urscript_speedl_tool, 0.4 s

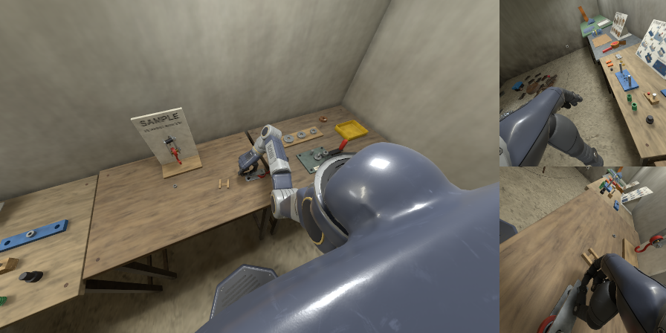R -8 682 470, 0 100 0, -92 0 -40, 5, tips 17 32 106, 18 60 108, 6 43 67, -10 40 60, -21 40 54. L -568 292 -110, -21 97 15, 82 9 57, 96, tips 15 12 123, 21 -106 124, 4 -106 125, -13 -107 122, -28 -104 102. Base. Head -36 53. Camera 1543, 0 80 61, 100 0 0

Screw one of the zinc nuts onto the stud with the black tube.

speedl(in_tool([0.001, -0.005, 0.001, 0.00, 0.01, 2.05]), a=5) # right
rq_move(252) # right
set_thumb([0.000, 0.000, 0.000]) # right
set_index([0.000, 0.000, 0.000]) # right
set_middle([0.000, 0.003, -0.006]) # right
set_ring([-0.002, 0.004, -0.004]) # right
set_little([0.000, 0.001, -0.004]) # right
speedl(in_tool([-0.001, -0.001, 0.000, 0.00, 0.00, 0.00]), a=5) # left
rq_move(0) # left
set_thumb([0.000, 0.000, 0.000]) # left
set_index([0.000, 0.000, 0.000]) # left
set_middle([0.000, 0.000, 0.000]) # left
set_ring([0.000, 0.000, 0.000]) # left
set_little([0.000, 0.000, 0.000]) # left
set_base([0.000, 0.000, 0.000])
set_head([0.00, 0.00])
